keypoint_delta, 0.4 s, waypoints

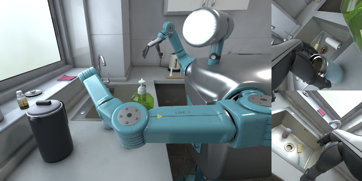R 119 167 1017, 0 100 0, -100 0 6, 96, tips 15 -12 123, 21 106 124, 4 106 125. L -148 354 610, 0 100 0, -15 0 -99, 82, tips 15 2 124, 22 -96 125, 4 -95 125. Base. Camera 695, -1 39 92, 100 1 0

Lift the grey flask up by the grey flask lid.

R505502498494502498494496499t500500500i500500500m500500500 L500423496502501498499499507i500499500m500499500 B500500500
